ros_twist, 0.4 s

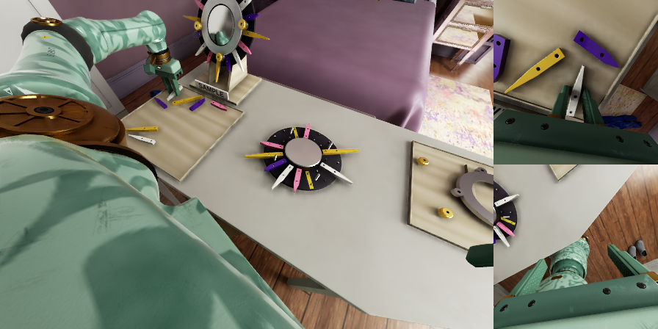R 383 -155 256, 0 0 -100, 0 -100 0, 110. L 400 719 19, 0 0 -100, -43 90 0, 24. Base. Head 48 57. Camera 192 52 455, 36 40 -84, 74 -67 0

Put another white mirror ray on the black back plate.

right_twist: {linear: {x: 0.000, y: 0.000, z: 0.000}, angular: {x: 0.00, y: 0.00, z: 0.00}}
right_gripper: {position: 0.110}
left_twist: {linear: {x: 0.001, y: 0.000, z: 0.001}, angular: {x: 0.00, y: 0.00, z: 0.00}}
left_gripper: {position: 0.000}
cmd_vel: {linear: {x: 0.000, y: 0.000}, angular: {z: 0.000}}
head: {pan: 0.00, tilt: 0.00}
